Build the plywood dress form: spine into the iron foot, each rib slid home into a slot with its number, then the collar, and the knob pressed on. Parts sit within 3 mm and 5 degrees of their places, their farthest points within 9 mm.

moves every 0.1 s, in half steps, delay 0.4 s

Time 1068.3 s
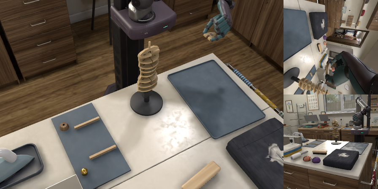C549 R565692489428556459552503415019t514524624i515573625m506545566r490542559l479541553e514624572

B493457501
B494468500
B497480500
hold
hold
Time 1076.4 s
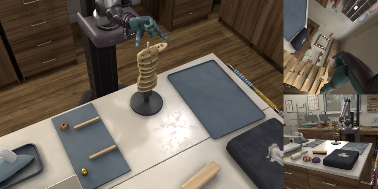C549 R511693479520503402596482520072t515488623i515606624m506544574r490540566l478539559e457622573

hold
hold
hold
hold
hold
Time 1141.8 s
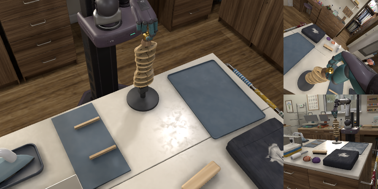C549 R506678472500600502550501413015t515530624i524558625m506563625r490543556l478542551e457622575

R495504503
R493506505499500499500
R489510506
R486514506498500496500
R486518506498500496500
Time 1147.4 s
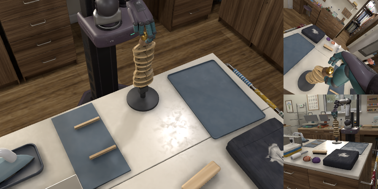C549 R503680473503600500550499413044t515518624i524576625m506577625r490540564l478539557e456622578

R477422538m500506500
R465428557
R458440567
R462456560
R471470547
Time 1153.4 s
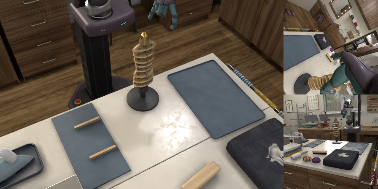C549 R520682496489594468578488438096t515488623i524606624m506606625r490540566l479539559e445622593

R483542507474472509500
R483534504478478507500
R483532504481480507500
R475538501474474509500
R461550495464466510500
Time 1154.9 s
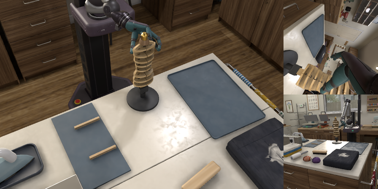C549 R503717494522536409597502524096t515488623i524606624m506606625r490540566l479539559e446622579

R464508471481488497500
hold
hold
hold
hold
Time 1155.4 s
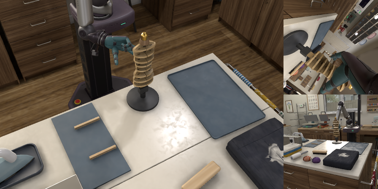C549 R487722484544504410589513544096t515488623i524606624m506606625r490540566l479539559e437631552

hold
hold
R501498501
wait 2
R500498503m500499500
Ri498500500m499485500
Ri495500500m498453485
Ri493500500m499446465
Ri494500500m501461454
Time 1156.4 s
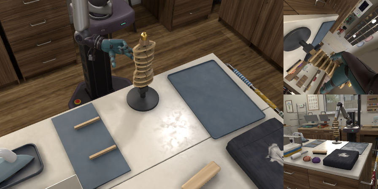C549 R485722481546501411588514546096t515488623i524606624m506606625r490540566l479539559e435633549

Rm502484466
hold
Rm500499495
hold
hold
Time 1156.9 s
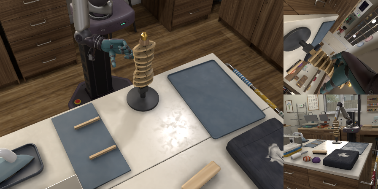C549 R485722482546501411588514546074t515488623i517605624m505548591r490540566l479539559e435633549

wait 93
R503498497
R507498490
R510498482
R513498477
R514500472
R514500472
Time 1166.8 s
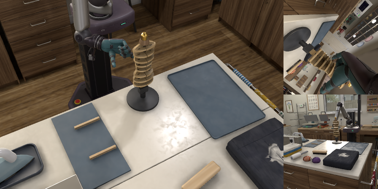C549 R485722481546501411588514546072t515488623i515606624m506544575r490540566l479539559e435633549

R513500474
R510498480
R506500487
hold
R501504499
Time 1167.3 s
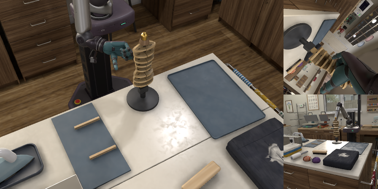C549 R487722477546500411588514546072t515488623i515606624m506544575r490540566l479539559e436634547

hold
R499502501
hold
hold
hold
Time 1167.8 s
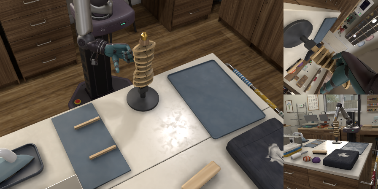C549 R489722474546501411588514546072t515488623i515606624m506544575r490540566l479539559e436635545

hold
hold
hold
hold
hold
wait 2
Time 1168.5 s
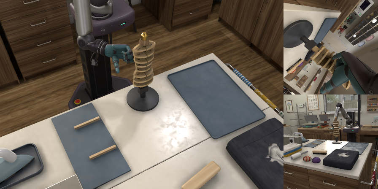C549 R489723474546501411588514546072t515488623i515606624m506544575r490540566l479539559e436636545

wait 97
R497498506499498501500
R496496510
R489494525
R480496541
R469496555
R464498567
R463498571
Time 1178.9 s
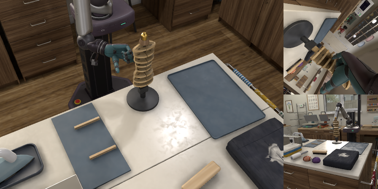C549 R489722474547500412587514546072t515488623i515606624m506544575r490540566l479539559e436635545

R465498568
R470498554
R478498539
R487500523
hold
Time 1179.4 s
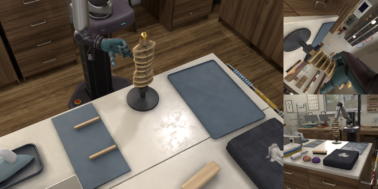C549 R484722484547500412587515547072t515488623i515606624m506544575r490540566l479539559e435633550

hold
hold
hold
R499498501
hold
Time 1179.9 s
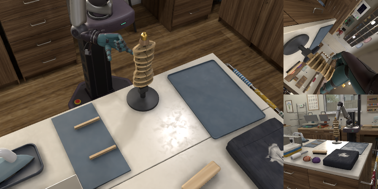C549 R480722491547500412587515547072t515488623i515606624m506544575r490540566l479539559e434631553

hold
hold
hold
hold
hold
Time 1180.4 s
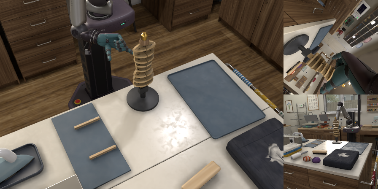C549 R480722491547500412587515547072t515488623i515606624m506544575r490540566l479539559e434631553

hold
hold
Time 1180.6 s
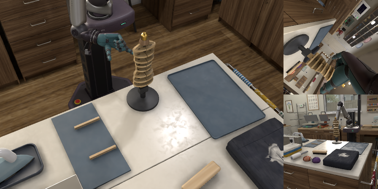C549 R480722491547500412587515547072t515488623i515606624m506544575r490540566l479539559e434631553

hold
hold
hold
hold
hold
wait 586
done
